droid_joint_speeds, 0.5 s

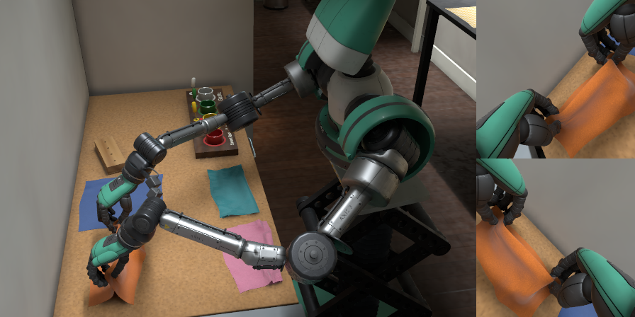R joints 71 -1 -55 59 27 -71 35, 659 64 868, 0 -1 -100, 98 22 0, 0, tips 17 47 121, 22 59 126, 4 54 124, -12 51 122, -27 52 109. L joints 60 37 -41 79 49 -68 8, 659 231 867, -1 0 -100, -96 27 1, 0, tips 15 -51 121, 22 -63 125, 4 -69 124, -12 -63 121, -27 -66 109. Torso joints 221. Base. Camera 497 1131 1763, -11 -82 -56, -99 14 -1

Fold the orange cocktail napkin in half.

[0.05, 0.03, 0.04, 0.14, 0.04, -0.14, -0.04, 1.00, 0.000, 0.000, 0.000, 0.000, 0.000, 0.000, 0.000, 0.000, 0.000, 0.000, 0.000, 0.000, 0.000, 0.000, 0.000, 0.06, 0.04, 0.04, 0.13, 0.00, -0.15, 0.09, 1.00, 0.000, 0.000, 0.000, 0.000, 0.000, 0.000, 0.000, 0.000, 0.000, 0.000, 0.000, 0.000, 0.000, 0.000, 0.000, 0.000, 0.000, 0.000, 0.000]
